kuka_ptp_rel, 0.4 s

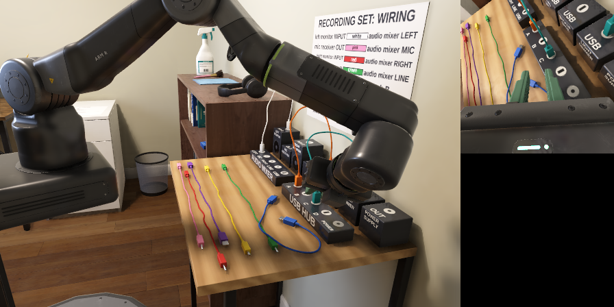R joints 55 74 39 43 96 -105, 498 -436 858, 33 71 -62, 75 -60 -28, 24. Torso joints 478. Base. Camera 19 -835 1153, 52 79 -34, 84 -55 0

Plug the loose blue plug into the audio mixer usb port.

PTP_REL {A1 3.61, A2 -6.75, A3 15.85, A4 2.38, A5 -9.09, A6 24.48}
